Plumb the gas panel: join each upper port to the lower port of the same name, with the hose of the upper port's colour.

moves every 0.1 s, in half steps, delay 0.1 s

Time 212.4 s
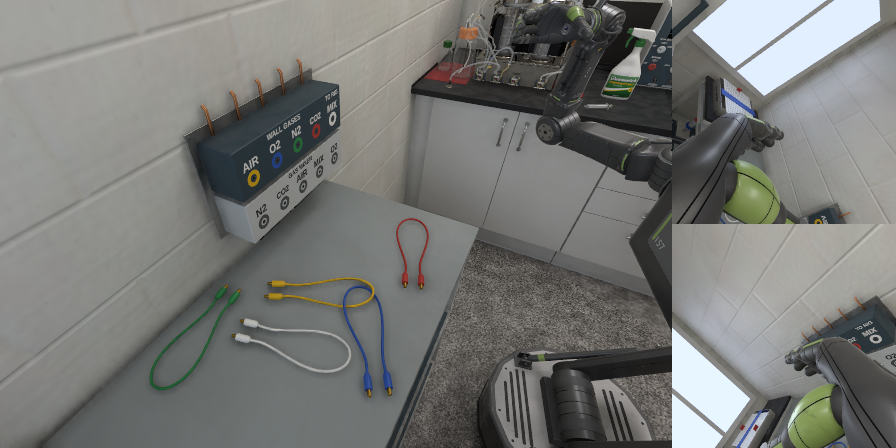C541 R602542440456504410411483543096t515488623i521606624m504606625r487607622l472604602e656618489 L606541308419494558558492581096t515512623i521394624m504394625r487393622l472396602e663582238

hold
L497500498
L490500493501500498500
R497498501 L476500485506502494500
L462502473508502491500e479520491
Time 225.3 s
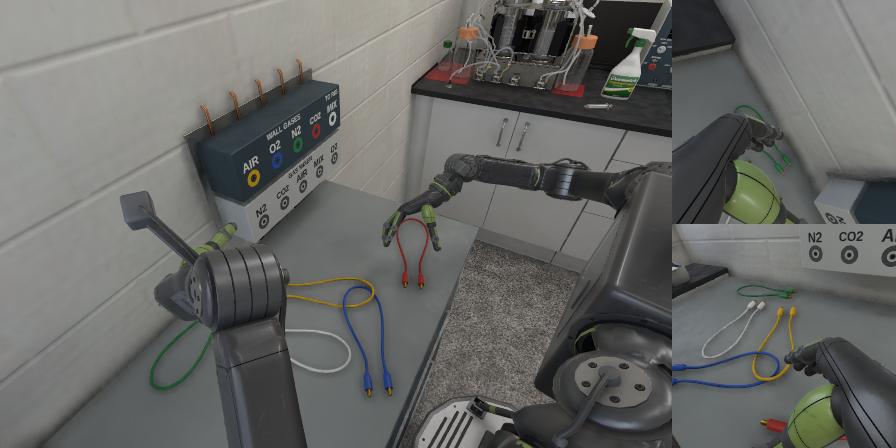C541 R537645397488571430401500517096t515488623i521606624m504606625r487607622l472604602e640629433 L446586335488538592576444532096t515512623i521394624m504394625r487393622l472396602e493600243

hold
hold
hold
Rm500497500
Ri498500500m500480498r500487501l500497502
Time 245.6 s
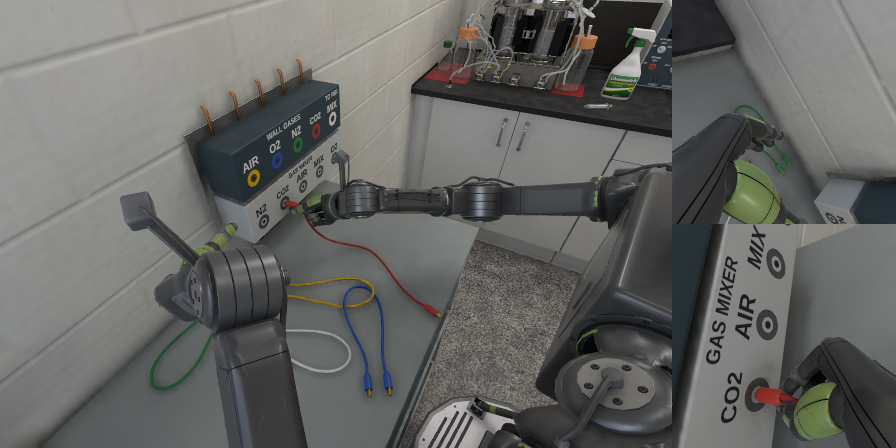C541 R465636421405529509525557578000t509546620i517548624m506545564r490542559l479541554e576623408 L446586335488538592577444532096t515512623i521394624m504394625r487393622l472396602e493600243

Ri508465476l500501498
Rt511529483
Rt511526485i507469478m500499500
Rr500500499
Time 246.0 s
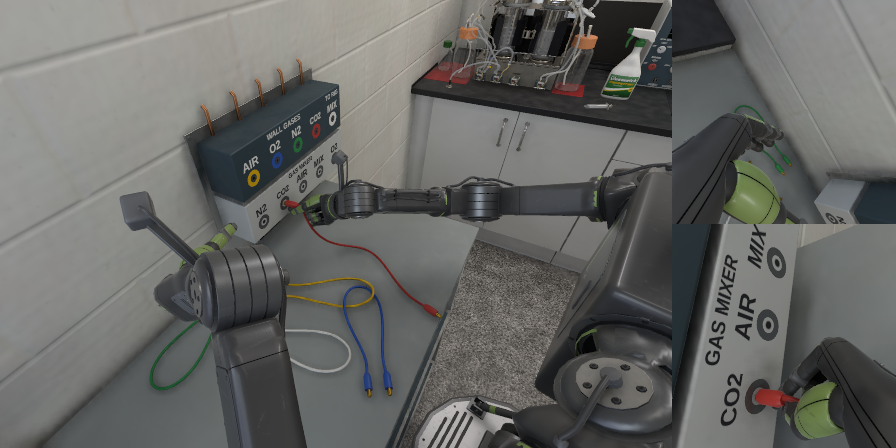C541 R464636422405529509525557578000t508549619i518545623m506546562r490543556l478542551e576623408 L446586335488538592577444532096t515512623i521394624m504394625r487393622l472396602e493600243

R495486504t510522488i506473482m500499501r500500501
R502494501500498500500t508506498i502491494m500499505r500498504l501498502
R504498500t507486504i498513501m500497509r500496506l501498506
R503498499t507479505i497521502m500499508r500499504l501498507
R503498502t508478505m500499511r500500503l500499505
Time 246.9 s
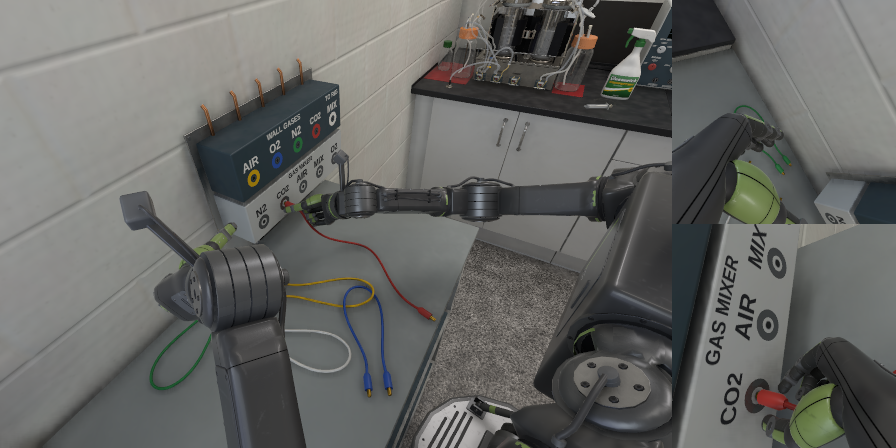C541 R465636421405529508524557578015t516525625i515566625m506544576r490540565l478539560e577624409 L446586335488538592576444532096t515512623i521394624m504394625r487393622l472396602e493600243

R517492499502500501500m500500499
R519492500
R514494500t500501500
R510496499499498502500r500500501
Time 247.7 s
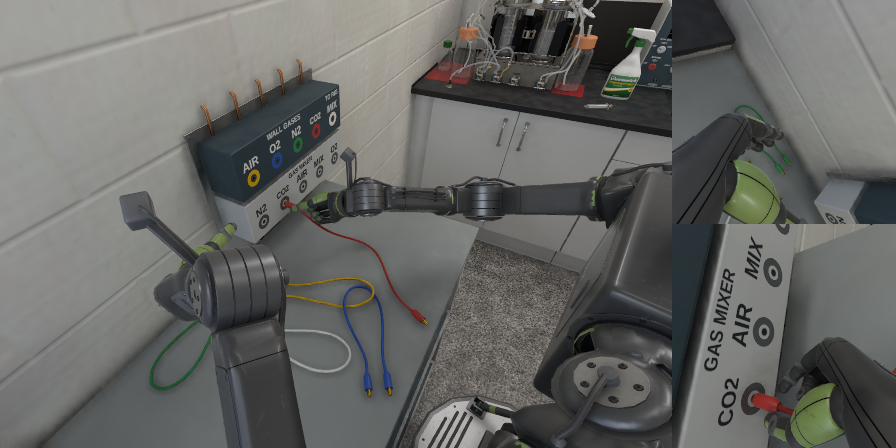C541 R468634421404528507523557579013t515527625i515566625m506544575r490541567l479539560e580625411 L446586335488538592576444532096t515512623i521394624m504394625r487393622l472396602e493600243

R501496498t500506500i500497501
R502496497
R502496497t500505500i501495500
Rt500500499i501493500
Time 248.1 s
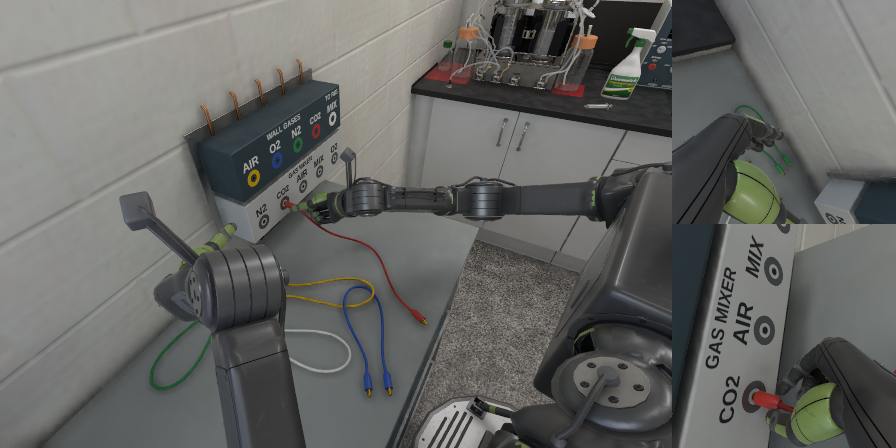C541 R468634421404528507523557579007t515531625i515564626m506544575r490540566l479539560e579625411 L446586335488538592576444532096t515512623i521394624m504394625r487393622l472396602e493600243

Ri501493500
Rt500499500i501494500
Rt500508498i501492497m500500499r500500499l500500499
Rt502520494i503482492m500500497r500500497l501500497
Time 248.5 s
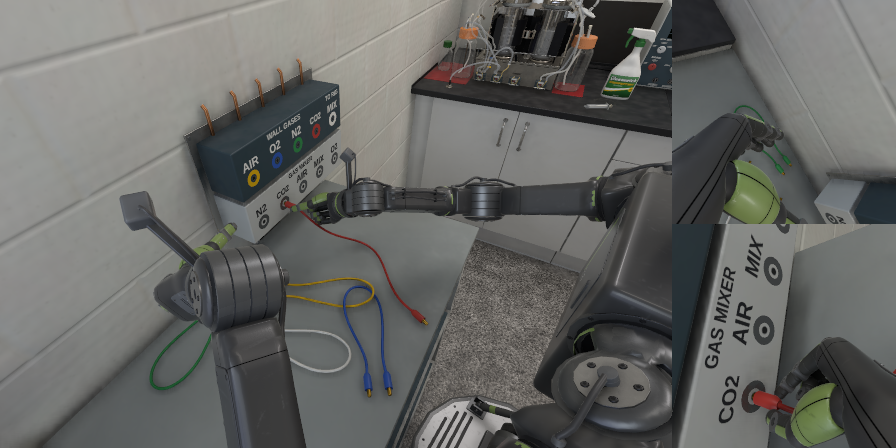C541 R468634421404528507523557579005t515531624i516557626m506544574r490540566l479539560e579625411 L446586335488538592576444532096t515512623i521394624m504394625r487393622l472396602e493600243

Rt502527491i504476489
Rt503526490i505476489m500500497r500500497l501501497
Rt503526490m500500497r500500497l501500497
Rt503526489i505474487m500500497r500500497l500500498
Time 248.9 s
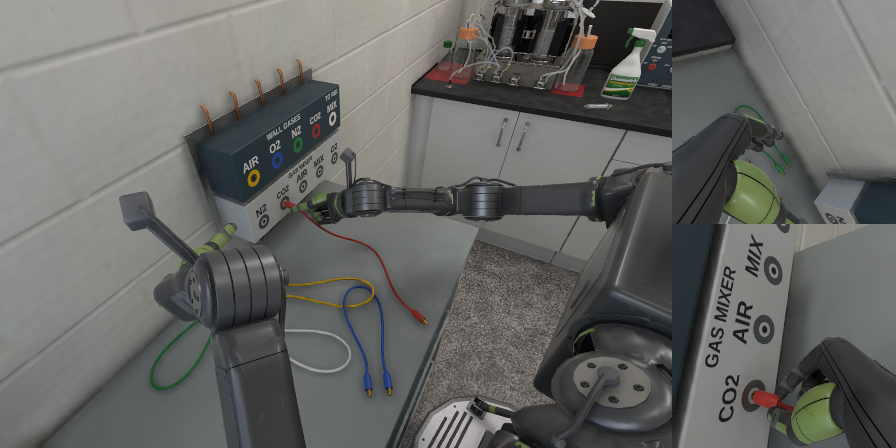C541 R468634421404528507523557579001t515534624i516557626m506544571r490540563l479540556e579625411 L446586335488538592576444532096t515512623i521394624m504394625r487393622l472396602e493600243

Rt503527489m500500497r500500497l500500498
R502498501t503528488i505473486m500500497r500500497l500500498
Rt504529488i506472486m500500497l500501498
Rt504531486i506470484m500500497r500501497l500501498
Rt504533485i506468483m500500497l500501498
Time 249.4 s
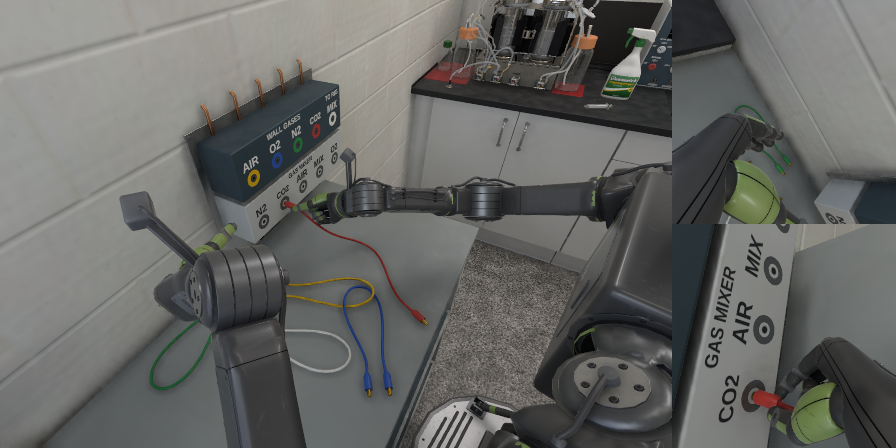C541 R468634421404528507523557579001t515534624i516557625m507544566r490540559l479540553e579625411 L446586335488538592576444532096t515512623i521394624m504394625r487393622l472396602e493600243

Rt505536482i507466480m500500497
R499496502t505539480i508463477m500501498r499501499l500501499
R498494503t506540479i509461476
R494492506r500502499
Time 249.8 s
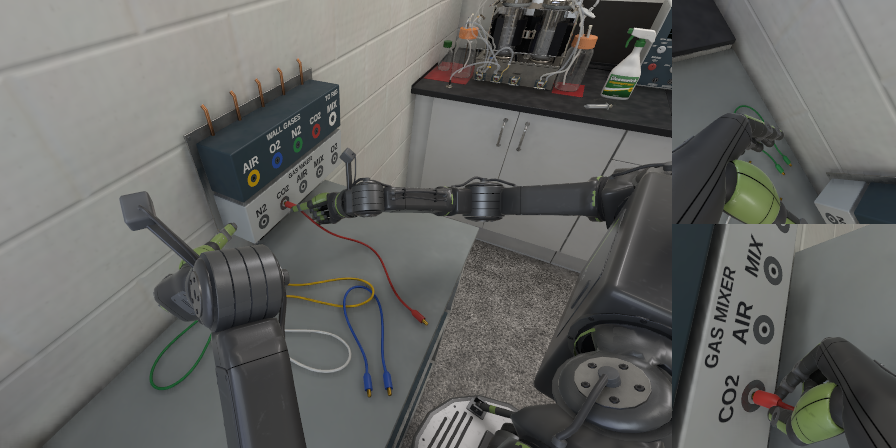C541 R468634421404529507523557579001t514535624i516557625m507545563r490541557l478541551e579625411 L446586335488538592577444532096t515512623i521394624m504394625r487393622l472396602e493600243

R488492507i509461476
R485492509
R482492512
R480492513
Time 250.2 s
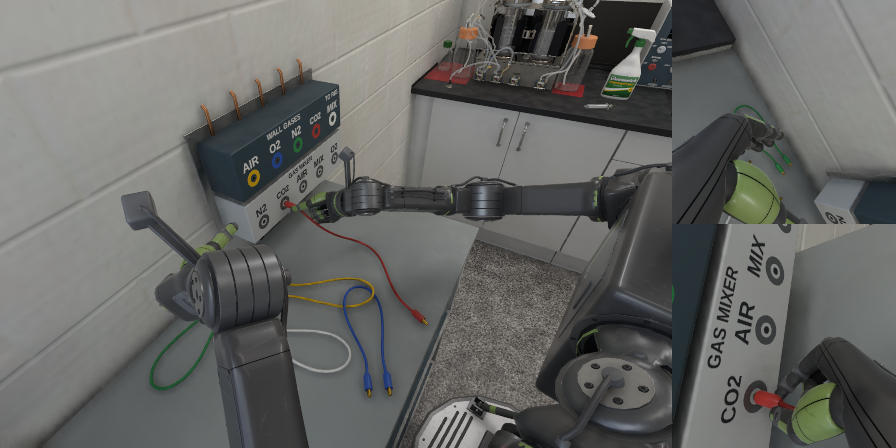C541 R468634421405529507523557579001t513535624i516557625m507545563r490543556l478542551e578624410 L446586335488538592577444532096t515512623i521394624m504394625r487393622l472396602e493600243

R477490514
R479492510
hold
hold
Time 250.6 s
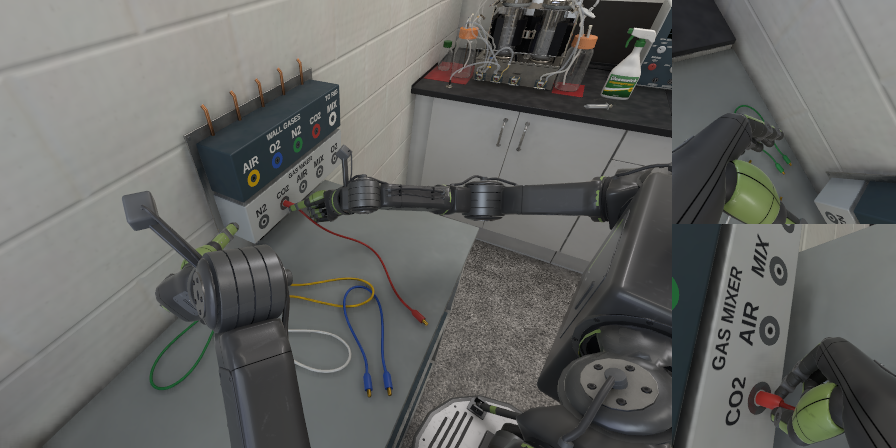C541 R467633422405529508524557578001t511535624i516557625m507545563r490543556l478542551e577623409 L447586334488537592577444532096t515512623i521394624m504394625r487393622l472396602e493600243

hold
R485494509
R488494507e496492502
R496496502e500496504
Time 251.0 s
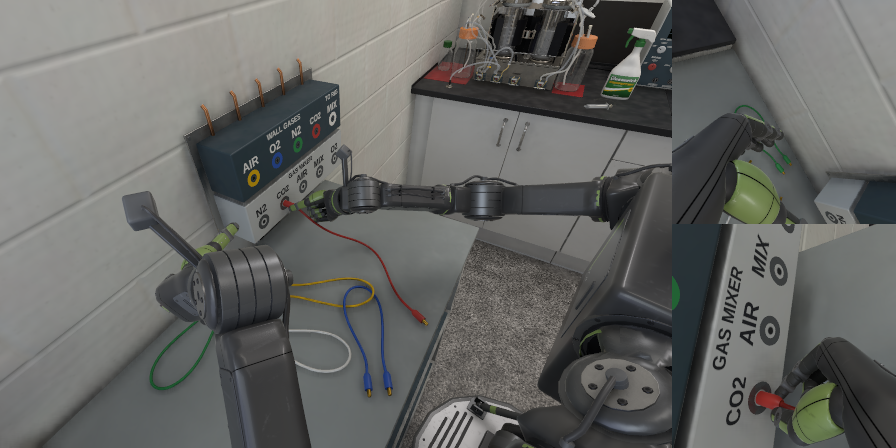C541 R467633422405529508524557578001t511535624i516557625m507545563r490543556l478542551e577623409 L447586334488537592577444532096t515512623i521394624m504394625r487393622l472396602e493600243

R503496499e504500505
R505496496
R508496495
hold
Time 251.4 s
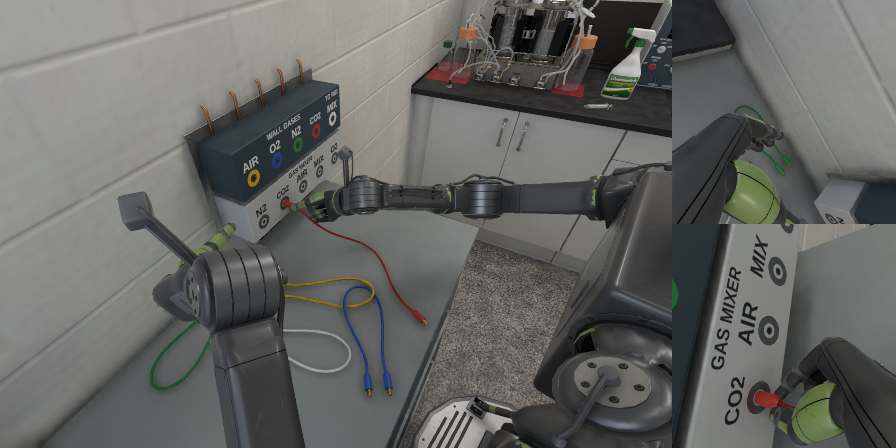C541 R467633422405529508524557579001t513535624i516557625m507545563r490543556l478542551e578623411 L445586335488538592576444532096t515512623i521394624m504394625r487393622l472396602e493600243

hold
hold
Rt505529487i506471485m500500502r500499502l500499501
Rt503508497i502493496m500499503r500499503l500499503
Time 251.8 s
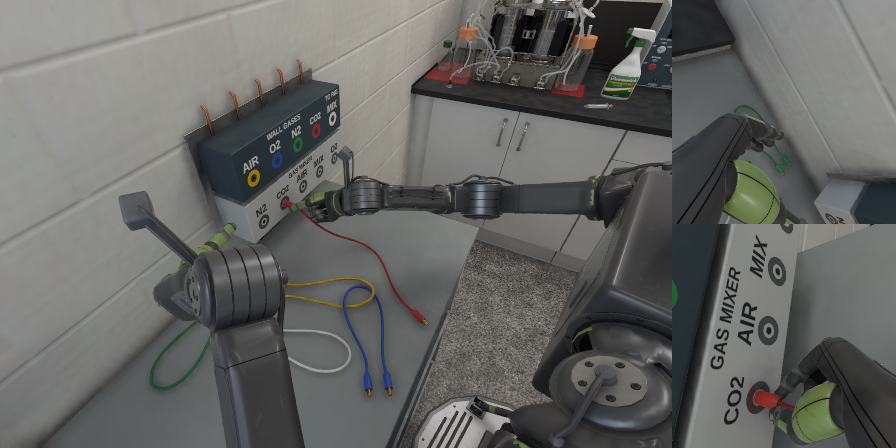C541 R467634421405529508524557579001t513535624i516557625m507545564r490543556l478541551e578624411 L446586335488538592576444532096t515512623i521394624m504394625r487393622l472396602e493600242

Rt502492500i499510500m500499509r500498508l501497506
Rt502489500i499512500m500499505r500499505l501498507
Rt501488501i498512500l501499506
R504498500t500494501i499506500m500500502r500500502l500500505
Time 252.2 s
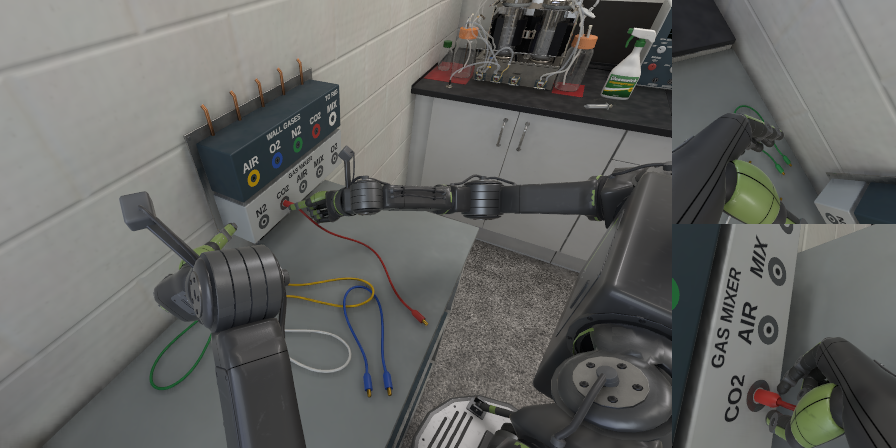C541 R468633421404528507523557579016t515526624i515569625m507544570r490541563l479539559e579624411 L446586335488538592577444532096t515512623i521394624m504394625r487393622l472396602e494600242

Rt500499500i500501500
Ri500498500r500500502
Rm499500502r500500502
R506496499
